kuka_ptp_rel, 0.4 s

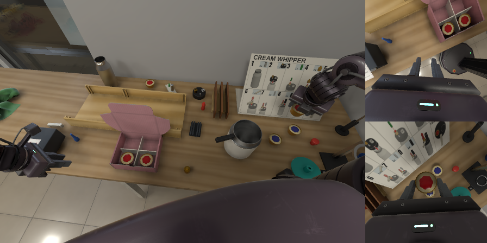R joints 89 105 -99 110 -68 -27 -30, 359 -591 1060, 23 -38 -90, -86 -51 0, 57. L joints 41 82 -52 115 -63 -1 -116, 434 303 1033, 22 -30 -93, -81 -58 0, 27. Torso joints 869. Base. Head -18 56. Camera 121 -23 1567, 53 -17 -83, -31 -95 0

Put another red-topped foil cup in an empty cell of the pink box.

R: PTP_REL {A1 4.87, A2 -6.87, A3 -1.30, A4 11.76, A5 -7.24, A6 -1.83, A7 7.39}
R: GRIP(55.0)
L: PTP_REL {A1 -0.18, A2 -0.02, A3 -0.12, A4 -0.07, A5 0.27, A6 -0.11, A7 -0.14}
SET_torso({t1 1.7})
